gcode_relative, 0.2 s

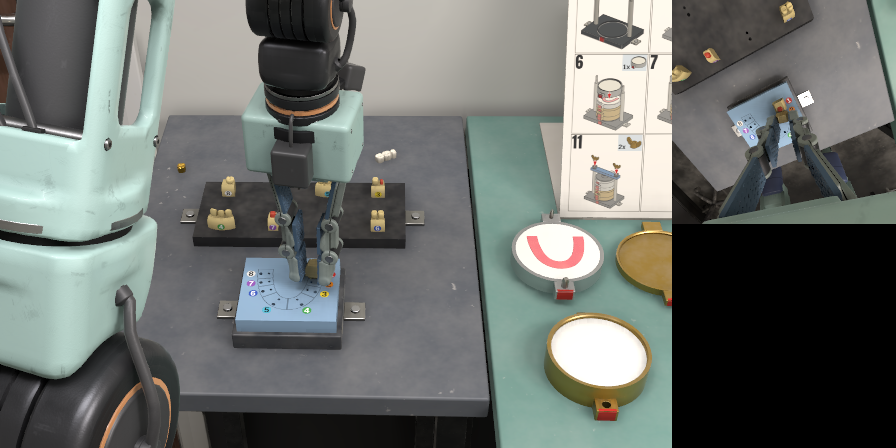R 430 -8 73, -1 0 -100, 4 -100 0, 15. Base. Camera -218 -236 701, 73 23 -65, 27 -96 -3

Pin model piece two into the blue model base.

G91 G1 X0.1 Y0.0 Z-2.5 A0.0 B0.0 C0.0 S8.6
